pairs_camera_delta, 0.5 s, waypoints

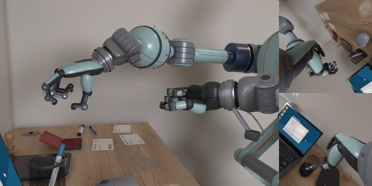R -176 36 622, -31 95 0, -85 -27 -45, 18, tips 17 24 107, 17 70 108, 6 43 74, -10 40 66. L 46 30 612, -99 8 -15, 15 1 -99, 15, tips 17 -26 106, 17 -68 108, 6 -44 74, -10 -40 66. Camera 340, 0 -99 -15

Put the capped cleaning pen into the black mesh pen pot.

R: position x=+0 y=-3 z=+0 rotation rx=+0.0 ry=+0.0 rz=+0.0 grip=-1 thumb thumb_x=+0 thumb_y=-1 thumb_z=+0 index index_x=+1 index_y=+0 index_z=+0 middle middle_x=+0 middle_y=+1 middle_z=+0 ring ring_x=+0 ring_y=+0 ring_z=+0 | L: position x=+0 y=+0 z=+0 thumb thumb_x=+0 thumb_y=+1 thumb_z=+0 index index_x=+0 index_y=+0 index_z=+0 middle middle_x=+0 middle_y=+0 middle_z=+0 ring ring_x=+0 ring_y=+0 ring_z=+0
